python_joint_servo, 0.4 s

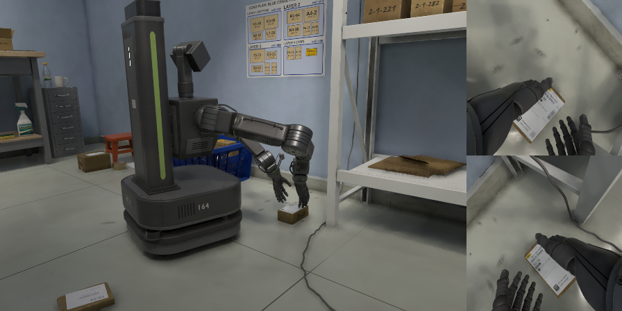R joints 74 53 -110 97 -103 28 -61, 506 -156 134, 1 86 -51, 48 -45 -75, 31, tips 58 73 73, 28 113 89, 5 121 93, -18 114 89, -40 96 77. L joints 75 -1 -115 82 -137 57 30, 503 -145 134, 47 -72 -51, -16 -64 75, 31, tips 57 -74 72, 27 -113 89, 5 -121 93, -18 -115 89, -39 -96 78. Torso joints 57. Base. Camera -533 -1341 673, 50 84 -22, 85 -52 -3
right.servo_j([1.295, 0.919, -1.928, 1.697, -1.793, 0.494, -1.061])
right.gripper.move(0.031)
right.move_thumb(0.058, 0.073, 0.073)
right.move_index(0.028, 0.113, 0.089)
right.move_middle(0.005, 0.121, 0.093)
right.move_ring(-0.018, 0.114, 0.089)
right.move_little(-0.040, 0.096, 0.077)
left.servo_j([1.303, -0.026, -1.999, 1.424, -2.398, 0.997, 0.518])
left.gripper.move(0.031)
left.move_thumb(0.057, -0.074, 0.072)
left.move_index(0.027, -0.113, 0.089)
left.move_middle(0.005, -0.121, 0.093)
left.move_ring(-0.018, -0.115, 0.089)
left.move_little(-0.039, -0.096, 0.078)
torso.move(0.057)
base.move(0.000, 0.000, 0.000)

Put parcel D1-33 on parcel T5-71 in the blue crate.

right.servo_j([1.201, 0.847, -1.943, 1.570, -1.792, 0.401, -1.096])
right.move_index(0.027, 0.112, 0.089)
right.move_middle(0.005, 0.122, 0.094)
right.move_little(-0.039, 0.095, 0.078)
left.servo_j([1.132, -0.031, -1.933, 1.288, -2.522, 0.968, 0.437])
left.move_thumb(0.058, -0.074, 0.072)
left.move_index(0.027, -0.113, 0.088)
left.move_middle(0.005, -0.122, 0.093)
